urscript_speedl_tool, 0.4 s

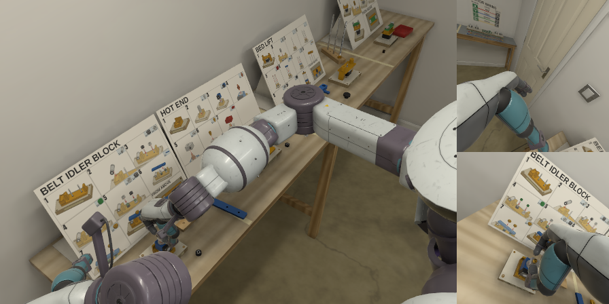R -186 936 716, 1 100 0, -76 0 65, 13, tips 24 35 133, 26 83 136, 9 54 93. L -287 593 348, -42 61 67, 74 -19 64, 119, tips 21 14 152, 30 -130 154, 6 -130 154. Base. Camera 1017, 0 65 76, 100 0 0

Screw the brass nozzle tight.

speedl(in_tool([-0.002, 0.001, -0.006, 0.00, 0.00, 0.00]), a=5) # right
rq_move(234) # right
set_thumb([-0.001, 0.002, 0.001]) # right
set_index([0.001, -0.004, -0.001]) # right
set_middle([0.000, 0.000, 0.000]) # right
speedl(in_tool([0.000, 0.000, 0.000, 0.00, 0.00, 0.00]), a=5) # left
rq_move(0) # left
set_thumb([0.000, 0.000, 0.000]) # left
set_index([0.000, 0.000, 0.000]) # left
set_middle([0.000, 0.000, 0.000]) # left
set_base([0.000, 0.000, 0.000])
